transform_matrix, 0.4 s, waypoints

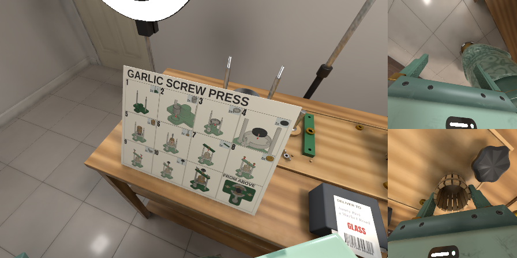R 271 -712 866, 1 0 -100, 15 -99 0, 75. L 192 362 656, 0 0 -100, 0 -100 0, 110. Base. Camera 166 -18 1303, 61 -14 -78, -23 -97 0
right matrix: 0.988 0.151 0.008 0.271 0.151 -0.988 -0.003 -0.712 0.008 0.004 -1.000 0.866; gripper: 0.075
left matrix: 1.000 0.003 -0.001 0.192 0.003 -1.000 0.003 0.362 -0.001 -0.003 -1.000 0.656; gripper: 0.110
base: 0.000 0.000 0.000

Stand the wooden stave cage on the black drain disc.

right matrix: 0.988 0.152 0.009 0.273 0.152 -0.988 -0.003 -0.708 0.008 0.005 -1.000 0.939; gripper: 0.065
left matrix: 1.000 0.003 -0.001 0.192 0.003 -1.000 0.003 0.363 -0.001 -0.003 -1.000 0.656
